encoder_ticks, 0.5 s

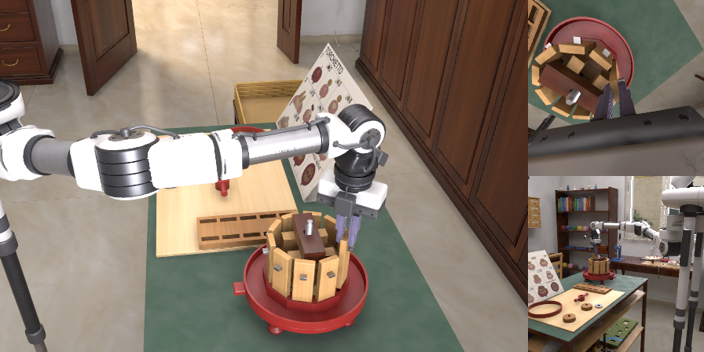R joints 41 105 -98 59 106 -91 137, 882 -130 199, 0 -1 -100, 87 -50 1, 11. Torso joints 642. Base. Camera 679 -900 858, 5 83 -56, 100 -5 2
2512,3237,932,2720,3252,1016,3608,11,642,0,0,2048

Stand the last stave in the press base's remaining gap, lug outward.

2519,3211,927,2740,3233,1038,3619,0,642,0,0,2048
